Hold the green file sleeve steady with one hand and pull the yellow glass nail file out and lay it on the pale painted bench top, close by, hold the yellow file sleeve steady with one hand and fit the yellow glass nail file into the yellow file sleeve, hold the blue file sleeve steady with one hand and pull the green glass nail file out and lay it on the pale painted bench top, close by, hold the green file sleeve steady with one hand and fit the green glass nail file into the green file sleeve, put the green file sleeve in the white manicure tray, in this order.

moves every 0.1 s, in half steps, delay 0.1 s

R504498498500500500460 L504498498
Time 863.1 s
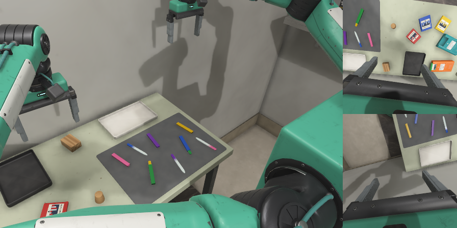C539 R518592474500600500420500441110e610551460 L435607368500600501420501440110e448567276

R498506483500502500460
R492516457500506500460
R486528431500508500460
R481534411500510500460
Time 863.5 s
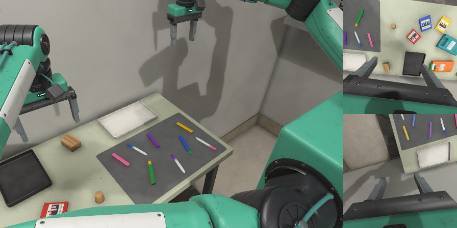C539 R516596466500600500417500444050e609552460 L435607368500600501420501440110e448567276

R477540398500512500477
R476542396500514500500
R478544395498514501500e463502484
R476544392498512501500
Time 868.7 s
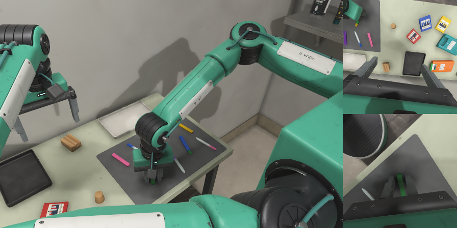C539 R496666375500600500402500481027e561575430 L435607368500600501420501440110e448567277

hold
hold
R502498499500500500473 L502498499500500500460
L502498499500500500460
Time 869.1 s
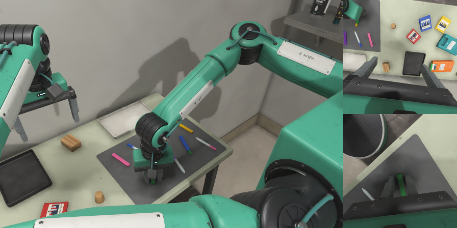C539 R496666375500600500402500481027e561575430 L435607368500600501420501440109e448567277

L504498500500500500460
L504496500500500500460
L504496500500500500465
hold
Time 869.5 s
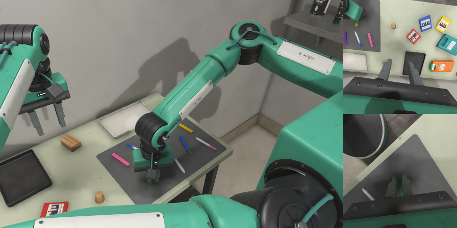C539 R496666375500600500402500481012e561575430 L435607368500600501420501440030e448567277

R504494500 L504498500501502502500
R504474500 L512502507508510507500
R506452504496504500500 L522504518518520514500
R513448514486514498500 L533506526525528519500
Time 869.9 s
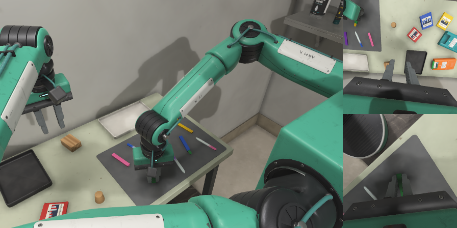C539 R496661375500600499402500482012e563572431 L437608370496600507415500447027e448568275

R520456523476524496500 L541508533528534522500
R526466530471530494500 L543508539529538524500
R527474533466532494500 L545508538532540524500
R527478532466532494500 L544508536532540524500
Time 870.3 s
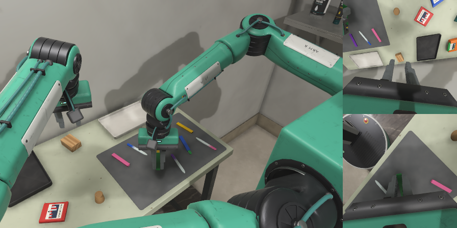C539 R501654381501598478400502502012e573574444 L446610378484594531405493471027e449572269

R525478532465532493500 L546506535532540524500
R524476531468532493500 L549506536532540524500
R525478532468532493500 L549506536534538524500e507520474
R525476532466532494500 L549506536534540524500e507518474
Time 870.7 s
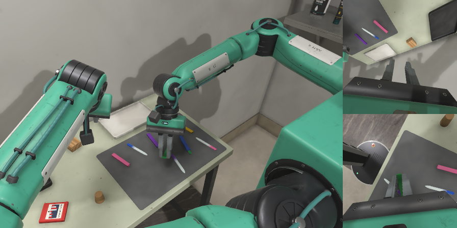C539 R505649387498591458403508522012e583579454 L454612385480582554402481493027e450576265

R525478532466532494500 L551504535532540524500
R524476535466532494500 L551506535532540524500
R524476535466532494500 L552506534534540524500
R523476533468532493500e568532529 L552504534534538524500e502512495
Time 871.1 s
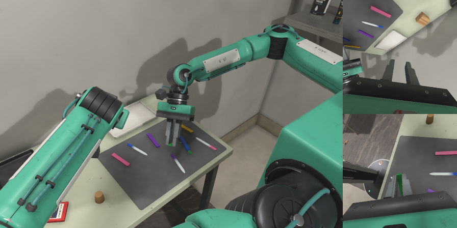C539 R510645395489578438411520541012e598587463 L464613393486563576409462515027e451580260

R521476534468534493500e569530527 L554504534533540526500e497514499
R520474537466534494500e571534523 L556504533533540526500e495514509
R520474537466532494500 L553504532532540524500
R521474539466532494500 L553504532532540524500
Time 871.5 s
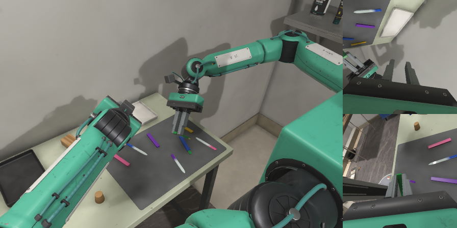C539 R514639403473560424426538556012e618595471 L477614401504539592427438529027e451584261

R523476538466532494500 L554506529532540524500
R521474539466532494500 L558506527532540524500
R519474540466532494500 L557504526534540524500
R519474540466532494500 L555506526532538524500
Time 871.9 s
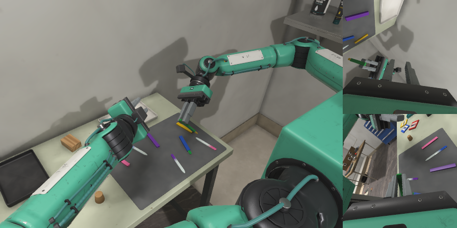C539 R518634412457541420443556560012e633602473 L489616407527519595449420530027e449591267

R522476540466532494500 L557506526532538524500
R522476540469532495500 L557504526532540524500
R521474543468532493500 L558508523532540524500
R521474543466532494500 L558508523532540524500
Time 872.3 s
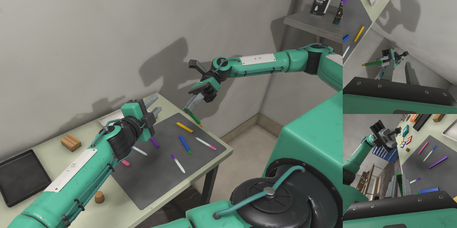C539 R522630420441527424458571557012e645607473 L499617412548506587470407523027e447599274

R519476544467532496500 L555508522532540524500
R522476545466534494500 L555508522532540524500
R521476548466534494500 L556510519532540524500
R522478545469532495500 L556510519532538524500
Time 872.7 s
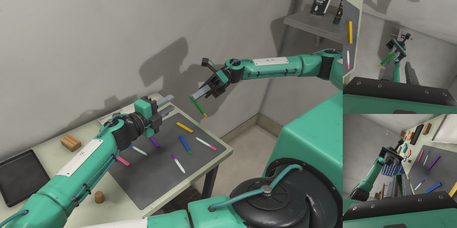C539 R526625430425512435474585546012e659611471 L510620417572498570492400505027e445606288

R521478543469530495500e548506488 L554512520532538524500
R517480539471528496500 L554512520529536524500
R516484532476524496500 L554510520525530519500e506504581
R512486525483518497500 L551506517515520513500e507502565
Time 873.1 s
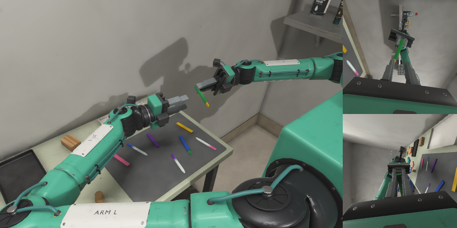C539 R530621439413502452486594530012e670612468 L522623421588499547508402482027e446610305

R508490516488512497500 L543500515507508505500e507502546
R505496506 L524498508503502501500e504506522
R502496499498502501500
hold
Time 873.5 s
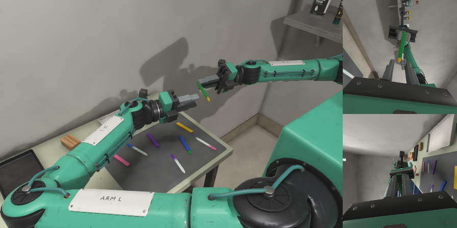C539 R532619443409500458489597523012e674613466 L529623424591500541510403477027e447611315

hold
L502498499
hold
hold
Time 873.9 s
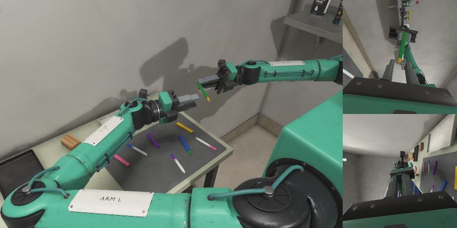C539 R531619442409500458489597523012e674613466 L529623425591500542510403477027e447611315

R498498496 L503496496
hold
hold
hold
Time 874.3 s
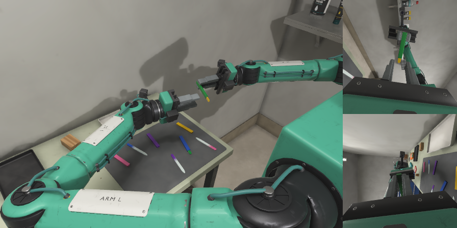C539 R531619442409500458489597523012e674613466 L529623424591500542510403477027e447611315

L521500497
L539502499
L545502500
L542502504498500501500
L531500505
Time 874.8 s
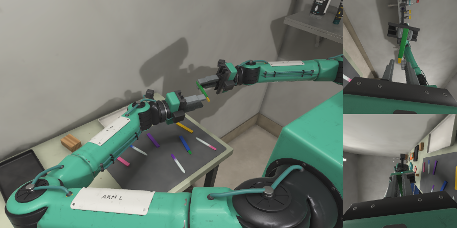C539 R531619442409500458489597523012e674613466 L536623425591500542510403477027e448612317

L521498506
L510498502
hold
hold
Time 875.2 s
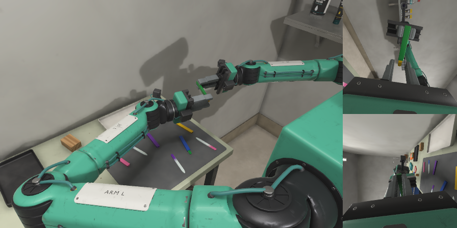C539 R531619442409500458489597523012e674613466 L540624426591500542511403478027e448613321

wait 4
L499500498
hold
hold
hold
L501498497500500500473
hold
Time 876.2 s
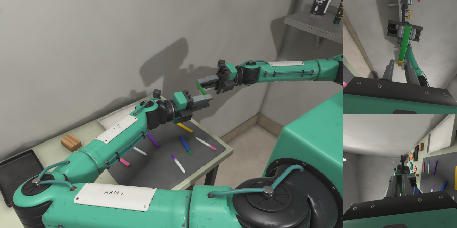C539 R531619442409500458489597523012e674613466 L540624426591500542511403478027e448613320

hold
hold
L503500492
L509502482
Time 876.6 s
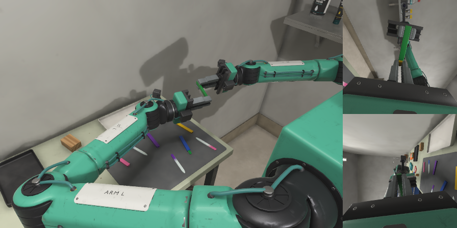C539 R531619442409500458489597523012e674613466 L540624426591500542511403478008e448613320

L515506468
L520510455
L525512446
R500498500 L528516439
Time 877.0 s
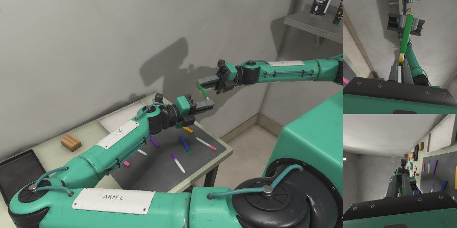C539 R531619442409500458489597523012e674613466 L543625420591500542511403478008e448614316

L526514440
L522512449
L516508465
L507504483
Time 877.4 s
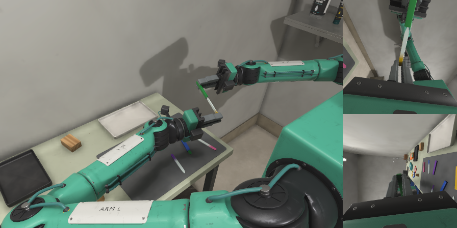C539 R531619442409500458489597523012e674613466 L548628409591500542511403478008e447616309

hold
hold
hold
R517502498506494499500 L484498490501500502500e496488487
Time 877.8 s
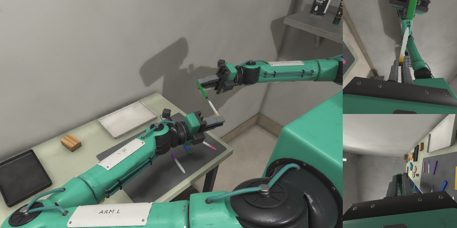C539 R531619442409500458489597523012e674613466 L549629407591500542511403478008e447617307

R529504495512488503500 L464500480502502504500e492478470
R515508475522478505500 L445504474502506513500
R491516455532468507500 L437510471502512521500
R477518444538462506500 L430512470503516530500
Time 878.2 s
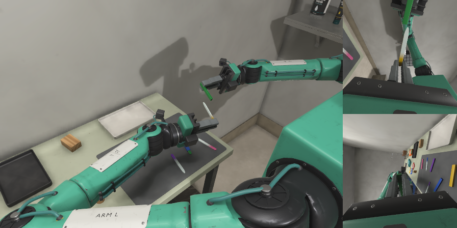C539 R534621439415503448483593533012e672611467 L540630403592506539516404476008e445609300

R474520442541460507500 L425516470503518534500
R475520441541460507500 L424516468502518537500
R476520443539462508500 L427516469502518537500
R476520443539462508500 L424516468503520538500e497456484
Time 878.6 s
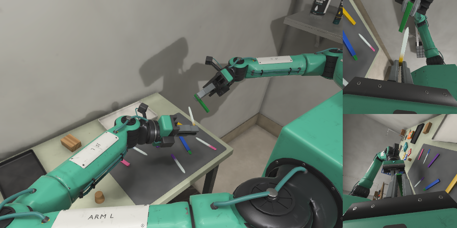C539 R528625427432518429466579552012e656608471 L524634396592528528536411471008e444598294

R475522443539462508500 L422516469503520538500e497460486
R475522445541462507500 L423516471502518537500e498462487
R476522447541460507500 L423514471502518537500
R477520449538462506500 L423514471502520537500
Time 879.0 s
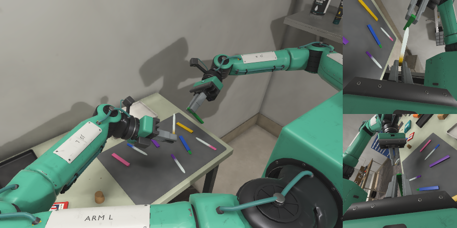C539 R523630416450535420448562559012e643604473 L509637391585549518552422464008e443592291

R477522449539462508500 L422516469502520537500
R476522451541462507500 L423514471502518537500
R476520451541460507500e400454482 L422514472503518538500
R476520451539460508500e404454478 L422514472503518538500e501482493
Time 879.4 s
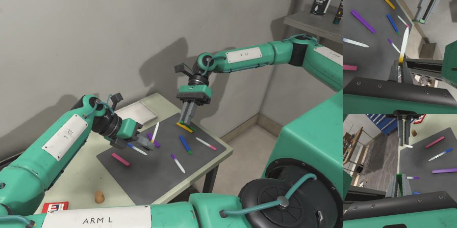C539 R518635406471556422429542557012e623597472 L492640384571569509565439455008e444587288

R475522454539462508500 L422512472502518537500e502478495
R475520454539462508500 L420510472502520537500
R474522457540462509500 L420512472502520537500
R474520457540462509500 L420512472502518537500
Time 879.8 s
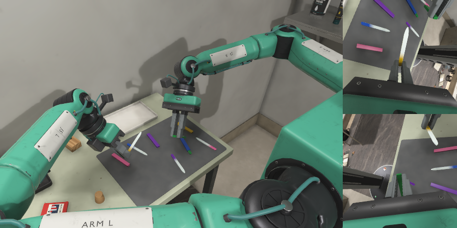C539 R511641395490578438411520540012e599585464 L472644378548588502572461443008e444583284

R475520459539462508500 L421510474502518537500
R473518458539462508500 L419510475503518538500
R471518459539462508500 L418510473503518538500
R471516459539462508500 L421514474504518536500e505496478
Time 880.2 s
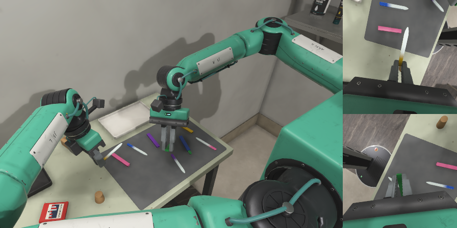C539 R505645387499591459402508520012e585578455 L456646373526596499572480434008e445583280

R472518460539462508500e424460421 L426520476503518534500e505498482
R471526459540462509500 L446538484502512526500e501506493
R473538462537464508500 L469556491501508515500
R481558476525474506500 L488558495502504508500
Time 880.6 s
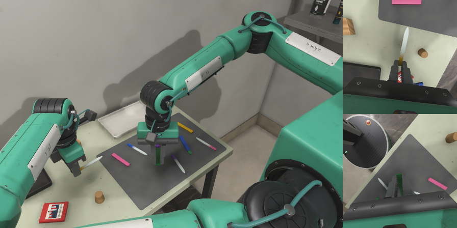C539 R498650378502599488400501492012e569570438 L441651368503600499567497426008e446583276

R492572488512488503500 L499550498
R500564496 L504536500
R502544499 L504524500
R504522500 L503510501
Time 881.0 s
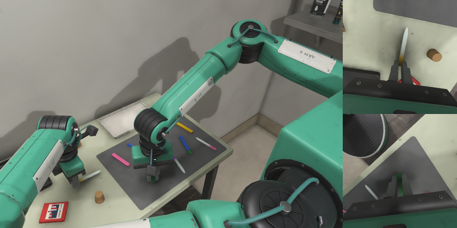C539 R495665374500600500402501481012e561576430 L439663367500600500565500424008e446586277

R504506498
hold
L504498498
hold
L502502499
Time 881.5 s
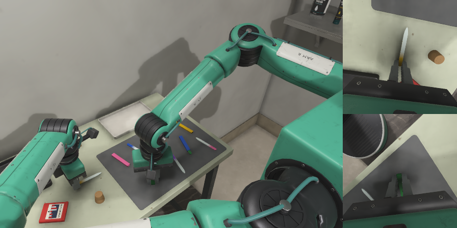C539 R495666375500600500402500481012e561576430 L439665367500600500565500424008e446586277

L502506499
L503508501
L503508501
L502508499
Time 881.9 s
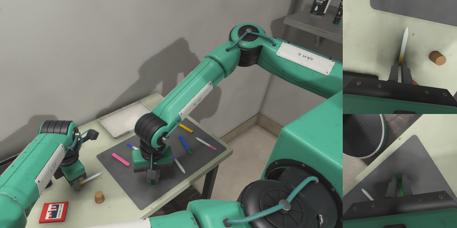C539 R495666375500600500402500481012e561576430 L439666367500600500566500424008e446587277

L502508499
R502498499 L502498499
hold
hold
